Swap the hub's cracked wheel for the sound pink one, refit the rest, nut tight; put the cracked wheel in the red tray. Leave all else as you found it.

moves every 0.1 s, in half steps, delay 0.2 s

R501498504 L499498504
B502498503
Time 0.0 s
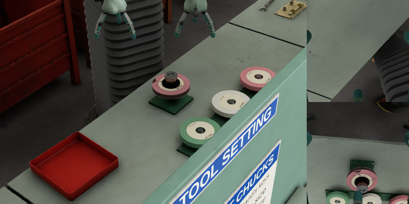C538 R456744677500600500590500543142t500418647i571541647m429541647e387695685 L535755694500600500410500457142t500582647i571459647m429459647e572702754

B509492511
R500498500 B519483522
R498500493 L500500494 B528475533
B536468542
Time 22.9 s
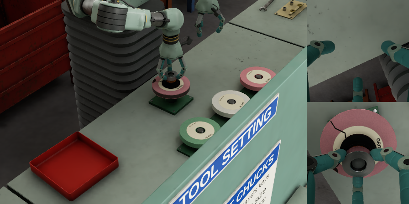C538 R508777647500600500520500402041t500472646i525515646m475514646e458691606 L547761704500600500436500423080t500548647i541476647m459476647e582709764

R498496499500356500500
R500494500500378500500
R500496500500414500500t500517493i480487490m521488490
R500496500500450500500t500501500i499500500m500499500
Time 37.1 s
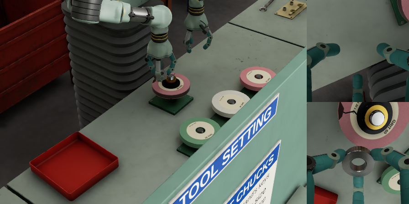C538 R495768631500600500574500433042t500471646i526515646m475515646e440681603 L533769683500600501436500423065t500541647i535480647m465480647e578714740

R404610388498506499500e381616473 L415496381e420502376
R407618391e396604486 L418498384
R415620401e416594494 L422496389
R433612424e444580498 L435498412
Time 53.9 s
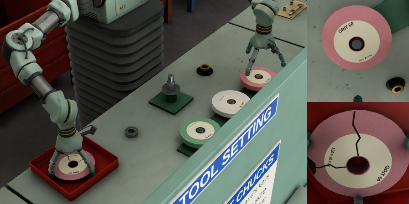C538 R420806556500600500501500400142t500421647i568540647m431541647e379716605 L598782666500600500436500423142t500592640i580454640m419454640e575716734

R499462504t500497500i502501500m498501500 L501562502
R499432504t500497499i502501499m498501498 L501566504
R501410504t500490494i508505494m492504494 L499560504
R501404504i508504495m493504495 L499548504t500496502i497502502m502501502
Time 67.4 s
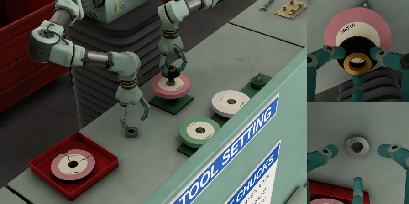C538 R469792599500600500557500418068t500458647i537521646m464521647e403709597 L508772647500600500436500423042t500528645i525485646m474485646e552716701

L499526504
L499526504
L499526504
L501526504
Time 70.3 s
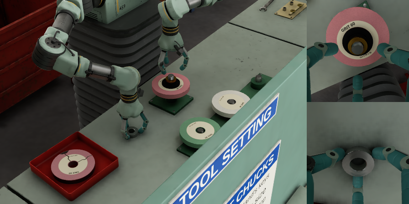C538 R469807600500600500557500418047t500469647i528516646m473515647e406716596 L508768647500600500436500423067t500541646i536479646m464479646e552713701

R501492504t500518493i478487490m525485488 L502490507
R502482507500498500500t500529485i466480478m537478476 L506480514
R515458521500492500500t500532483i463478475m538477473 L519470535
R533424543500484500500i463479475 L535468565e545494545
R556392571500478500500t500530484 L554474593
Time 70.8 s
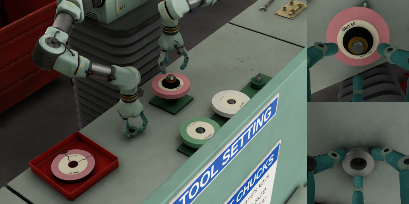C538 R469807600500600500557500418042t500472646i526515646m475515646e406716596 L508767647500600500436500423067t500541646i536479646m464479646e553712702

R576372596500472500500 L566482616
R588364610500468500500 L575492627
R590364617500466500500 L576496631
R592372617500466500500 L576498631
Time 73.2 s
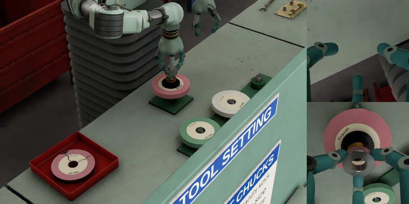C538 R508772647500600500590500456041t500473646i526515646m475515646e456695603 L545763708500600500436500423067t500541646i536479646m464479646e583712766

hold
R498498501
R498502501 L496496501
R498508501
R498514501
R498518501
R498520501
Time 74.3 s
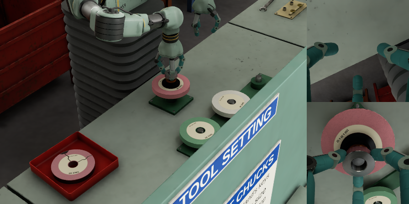C538 R508776647500600500590500456041t500472646i525515646m475515646e456698603 L544763707500600500436500423067t500541646i536479646m464479646e583712765

hold
hold
R499498502500524500500
R499498502500552500500
R499500502500592500500
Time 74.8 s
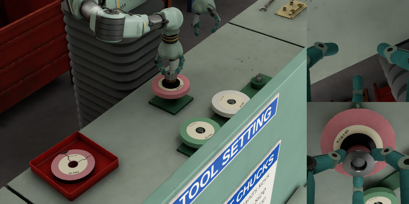C538 R508777647500600500590500456041t500472646i526515646m475515646e456698603 L544763707500600500436500423067t500541646i536479646m464479646e583712765

R499500502500622500500t500529485i463480475m536476474
R499500502500642500500
R499500502500652500500
R500498500500654500500
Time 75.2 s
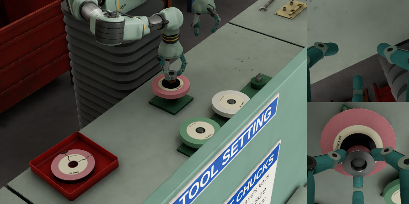C538 R508777647500600500558500419041t500472646i525515646m475515646e456700603 L544763707500600500436500423067t500541646i536479646m464479646e583712765

R500498500500656500500
R500500500501656498500
R500500500501656498500
R500498500501656498500
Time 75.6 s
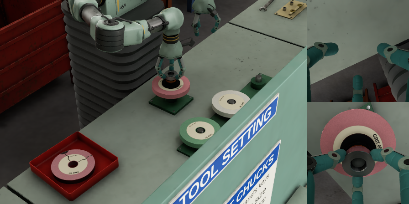C538 R508777647499600500477500403041t500472646i525515646m475514646e456706602 L544763708500600500436500423067t500541646i536479646m464479646e583712765

R501498498500656500500
R499498498500656500500e501550502
R499498498498656499500
R499498498498656499500
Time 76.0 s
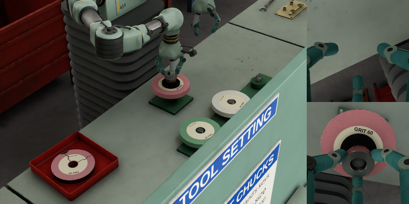C538 R508777647500600501411500454041t500472646i525515646m475514646e455712601 L544763707500600500436500423067t500541646i536479646m464479646e583712765

R499498498500656500500
R497500497500656500500
R497498497500656500500
R496498499498656499500
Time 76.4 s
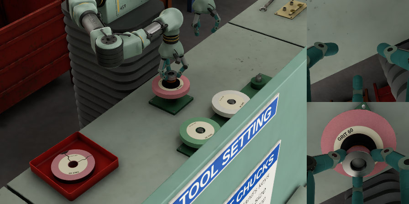C538 R508777647500600500407500537041t500472646i525516646m475514646e455720601 L544763708500600500436500423067t500541646i536479646m464479646e583712765

R496498499500656500500
R496500499500654500500e501554511
R496500499500654500500
R496498501499652502500
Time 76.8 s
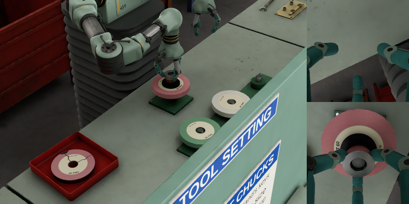C538 R508777647500600500467500594041t500472646i525516646m475514646e455727602 L544763708500600500436500423067t500541646i536479646m464479646e583712765

R496498501499650502500
R496498501500630500500e504522507
R496500501500606500500t500524489i470482482m531481481e500500500
R496500501500568500500t500509497i487492495m513492495
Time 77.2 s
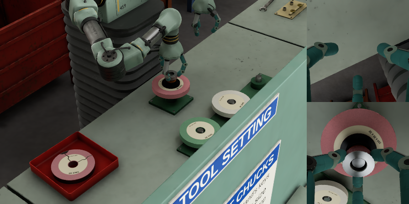C538 R508777647500600500548500588041t500472646i525516646m475514646e455735604 L544763708500600500436500423067t500541646i536479646m464479646e583712765

R496500501500534500500t500499500i500501500m499500500e499480496
R496500501500492500500t500498500i501501500m498500500
R498500499500456500500t500497500i502502500m497501500
R498500499500414500500t500496500i503501500m497501500
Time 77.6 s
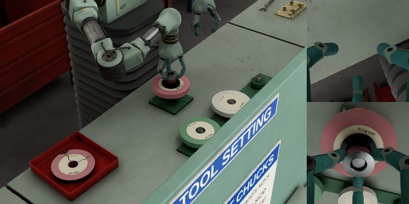C538 R508777647500600500577500564045t500471646i527516646m474516646e455735604 L544763708500600500436500423067t500541646i536479646m464479646e583712765

R500496500500382500500t500493500i506502500m495504500
R500496500500360500500i507502500
R500496500500350500500i504501501m497502500
R500496500500346500500t500498501
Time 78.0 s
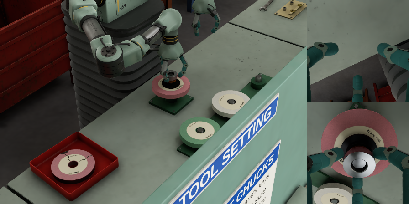C538 R508777646500600500540500592055t500465646i531518646m469518647e454730603 L544763707500600500436500423067t500541646i536479646m464479646e583712765

R500496500500344500500i499500500
R499496502500344500500
R499498502500346500500
R499498502500346500500
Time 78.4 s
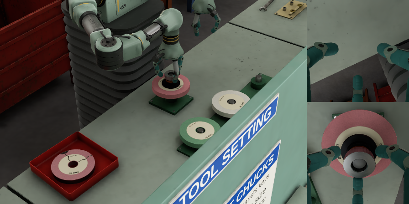C538 R508777646500600500458500591060t500462647i533519647m467519647e454722601 L544763707500600500436500423067t500541646i536479646m464479646e583712765

R499498502500346500500
R499498504500344500500
R499498504500344500500
R497498503500346500500e507472504
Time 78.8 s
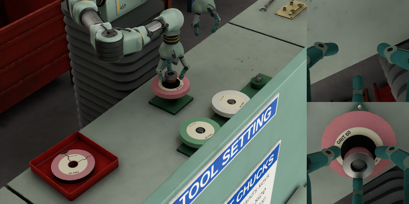C538 R508777646500600500404500528060t500462647i533519646m467519647e455715601 L544763707500600500436500423067t500541646i536479646m464479646e583712765

R497496503500350500500
R497496503500350500500
R497496503501348498500
R497498503500346500500
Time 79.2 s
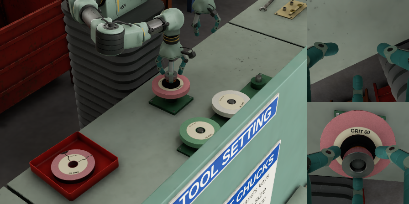C538 R508777647500600500416499446060t500462647i533519646m467519647e456709602 L544763707500600500436500423067t500541646i536479646m464479646e583712765

R498498501500346500500
R498498501500344500500
R496498501500344500500
R496498501500344500500
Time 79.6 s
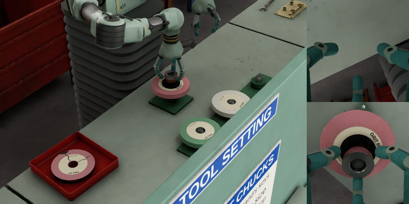C538 R508777647500600500484500401060t500462647i533519646m467519647e457703602 L544763707500600500436500423067t500541646i536479646m464479646e583712765

R496496501500346500500t500503500i498499500m502499500
R496496501500364500500t500506500i496497500m504498500
R496498501500390500500
R498498501500428500500t500506500i496497500m504498500
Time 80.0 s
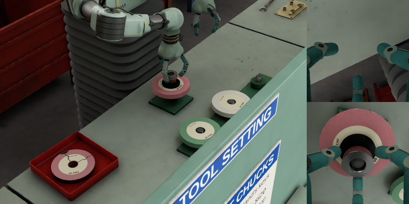C538 R508777647500600500564500423058t500463647i532519646m468518647e457697603 L544763707500600500436500423067t500541646i536479646m464479646e583712765

R498498501500462500500t500506500i496498500m504498500
R499498502500484500500t500506500i496498500m504497500
Rt500501500i496498500m504497500
R498498499t500505498i496497499m505497498
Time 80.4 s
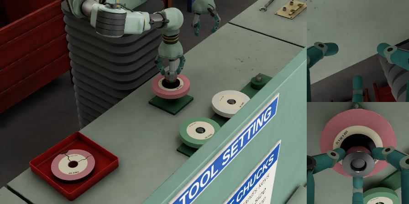C538 R508777647500600500589500455047t500470647i527516646m472516647e457694604 L544763707500600500436500423067t500541646i536479646m464479646e583712765

Rt500518493i481489492m521489491
Rt500529486i468481481m533482480
Rt500533482i463478475m538479475
R500496500500502500500
R500496500500520500500
R500496500500544500500t500531484
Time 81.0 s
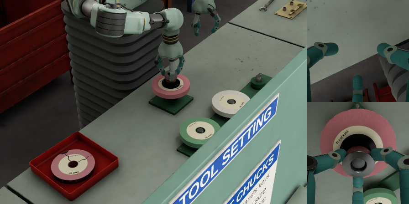C538 R508777647500600500590500456042t500472646i525515646m475515646e457694604 L544763707500600500436500423067t500541646i536479646m464479646e583712765

R500496500500582500500m536478476
R499496502500616500500
R500496500500640500500
R500496500500652500500
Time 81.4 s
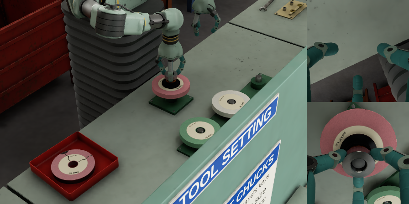C538 R508777647500600500580500440041t500473646i526514646m475515646e457695604 L544763707500600500436500423067t500541646i536479646m464479646e583712765

R498496499498656499500
R498496499498656499500
R498496499498656499500
R498496499500656500500
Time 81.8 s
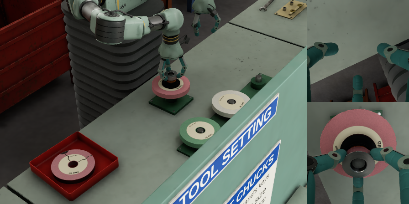C538 R508777647500600500514500401041t500472646i526514646m475515646e457700603 L544763708500600500436500423067t500541646i536479646m464479646e583712765

R496496499500656500500
R496496499500656500500
R496496499500656500500
R496496501500656500500
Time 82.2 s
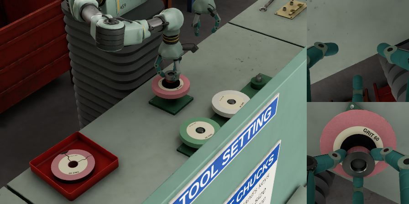C538 R508777647500600500434500425041t500472646i526514646m475515646e456706602 L544763708500600500436500423067t500541646i536479646m464479646e583712765

R496496501500656500500
R496496501500656500500
R496496501500656500500 L498498501
R496496501500656500500
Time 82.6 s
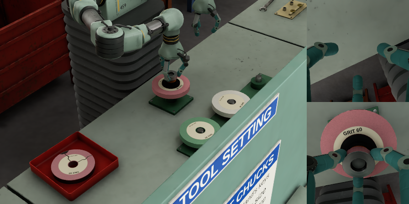C538 R508778647500600500400500501041t500473646i526514646m475515646e455713601 L544763707500600500436500423067t500541646i536479646m464479646e583712765

R495496503500656500500i463480475m535477476
R495496503500656500500
R495496503500656500500
R497496503500656500500
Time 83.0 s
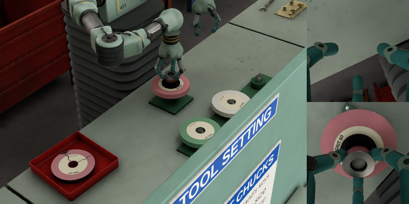C538 R508778647500600500435500576041t500473646i526514646m475515646e455720601 L544763707500600500436500423067t500541646i536479646m464479646e583712765

R497496503500656500500e503556509
R497496503500654500500
R499496504500636500500
R499496504500610500500t500527487i468481481m532481481
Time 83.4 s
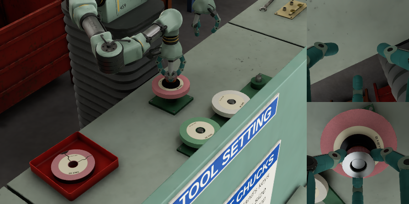C538 R508778647500600500516500599041t500473646i525515646m474514646e455727602 L544763707500600500436500423067t500541646i536479646m464479646e583712765

R499496504500572500500t500512496i485491494m515491494
Rt500499500i500501500m500500501
R499496502500496500500t500498500i501501500m498501500
R499496502500460500500t500498500i502502500m498501500
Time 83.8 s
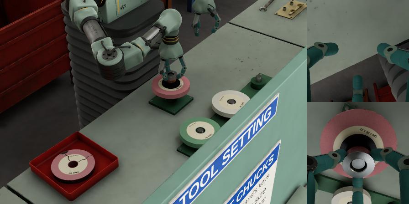C538 R508778647500600500573500568042t500472646i525515646m474515646e455734604 L544763707500600500436500423067t500541646i536479646m464479646e583712765

R498498501500418500500t500497499i503502499m497502499
R498498501500386500500t500493500i506503500m494504500
R498498501500362500500t500492499m496503500
R498498501500350500500t500495500
